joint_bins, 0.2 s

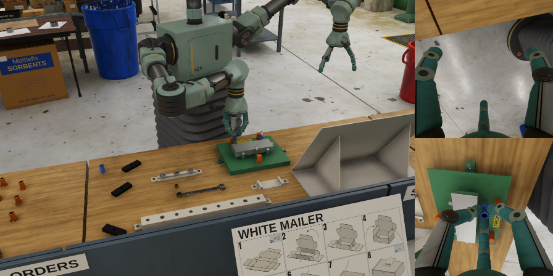R joints 84 22 -87 124 -140 123 104, 381 -62 88, 7 -7 -99, -70 70 -10, 11, tips 0 -12 147, 12 7 146, -12 8 146. L joints -10 121 5 106 -89 91 -100, 375 477 234, 0 0 -100, 0 -100 0, 142, tips 0 82 147, 71 -41 147, -71 -41 147. Torso joints 371. Base. Camera 1321 -791 788, -72 46 -52, 56 83 -3

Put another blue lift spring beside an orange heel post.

124 128 125 128 124 125 129 0 128 128 128 128 128 128 128 127 128 128 128 128 128 128 128 128 255 128 128 128 128 128 128 128 128 128 128 128 128 128
